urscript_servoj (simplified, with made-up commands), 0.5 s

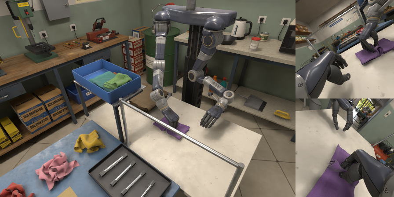R joints -36 49 -6 27 43 -56 -71, 459 226 21, 0 5 -100, -6 100 5, 7, tips 16 28 125, 25 49 126, 4 51 125, -12 49 123, -28 49 109. L joints 87 -13 -10 93 67 -78 -86, 346 375 58, 51 -15 -85, -86 -6 -50, 23, tips 15 -28 125, 21 -66 125, 4 -66 125, -12 -67 121, -28 -69 109. Torso joints 652. Base. Camera 1130 719 845, -55 -60 -58, -71 70 -5
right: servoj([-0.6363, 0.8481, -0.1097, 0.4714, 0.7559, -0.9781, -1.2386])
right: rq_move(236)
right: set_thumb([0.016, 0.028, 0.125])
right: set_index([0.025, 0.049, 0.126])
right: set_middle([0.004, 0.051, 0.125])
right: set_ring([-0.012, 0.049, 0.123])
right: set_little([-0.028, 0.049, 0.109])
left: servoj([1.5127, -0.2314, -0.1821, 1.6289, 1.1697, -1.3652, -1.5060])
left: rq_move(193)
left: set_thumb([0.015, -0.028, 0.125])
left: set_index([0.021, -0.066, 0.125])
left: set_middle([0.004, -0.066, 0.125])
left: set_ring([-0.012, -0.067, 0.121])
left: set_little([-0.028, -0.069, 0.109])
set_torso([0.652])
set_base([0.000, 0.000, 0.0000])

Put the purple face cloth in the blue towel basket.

right: servoj([-0.6333, 0.8362, -0.1072, 0.4885, 0.7596, -0.9828, -1.2418])
right: rq_move(255)
right: set_thumb([0.018, 0.061, 0.113])
right: set_index([0.019, 0.033, 0.118])
right: set_middle([0.005, 0.040, 0.121])
right: set_ring([-0.012, 0.047, 0.122])
left: rq_move(192)
left: set_index([0.021, -0.066, 0.126])
left: set_middle([0.004, -0.067, 0.126])
left: set_little([-0.027, -0.069, 0.109])
set_base([0.000, 0.000, -0.0002])
